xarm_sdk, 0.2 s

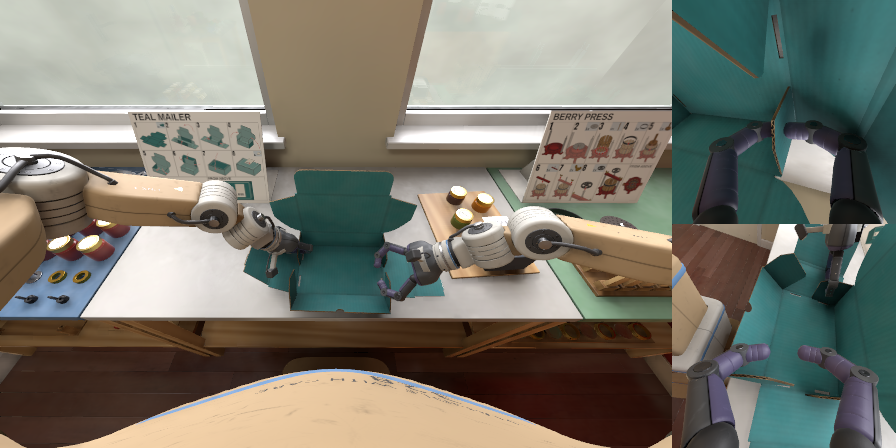R 328 -95 909, 5 76 -64, 98 10 20, 29, tips 0 -23 130, 0 22 131. L 437 103 837, 31 -32 -89, 16 94 -29, 0, tips 0 8 126, 0 -7 131. Base. Head 0 52. Camera 94 -1 1403, 62 0 -79, 0 -100 0
right.set_servo_cartesian([328.5, -95.4, 909.1, 162.9, -47.8, 108.8])
right.set_gripper_position(192)
right.move_thumb(0.0, -22.9, 130.2)
right.move_index(0.0, 22.3, 130.7)
left.set_servo_cartesian([436.9, 103.2, 837.2, -162.1, 20.3, 176.9])
left.set_gripper_position(0)
left.move_thumb(0.0, 7.7, 126.0)
left.move_index(0.0, -7.4, 131.2)
base.move(0.0, 0.0, 0.0)
head.move(0.0, 51.6)

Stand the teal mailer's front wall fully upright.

right.set_servo_cartesian([322.4, -87.9, 906.0, 160.8, -61.1, 108.0])
right.set_gripper_position(197)
right.move_thumb(0.0, -23.4, 130.7)
right.move_index(0.0, 22.5, 130.8)
left.set_servo_cartesian([435.6, 103.9, 832.3, -162.1, 19.8, 176.9])
left.move_thumb(0.0, -1.1, 123.0)
left.move_index(0.0, 14.1, 116.5)
head.move(0.2, 51.5)
